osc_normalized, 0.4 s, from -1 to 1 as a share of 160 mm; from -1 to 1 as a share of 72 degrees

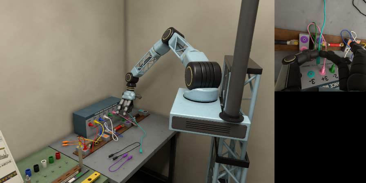R 592 -466 116, 5 29 -96, 18 94 29, 0, tips 0 -15 159, 30 100 173, 0 5 162, -30 101 173. Base. Camera 78 1042 832, 26 -91 -32, -96 -28 1

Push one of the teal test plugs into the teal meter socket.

[0.197, -0.132, -0.102, 0.038, -0.017, -0.003, 1.00, 0.000, 0.006, -0.006, 0.000, -0.006, 0.009, 0.000, -0.012, -0.012, 0.000, -0.010, 0.005, 0.000, 0.000, 0.000]
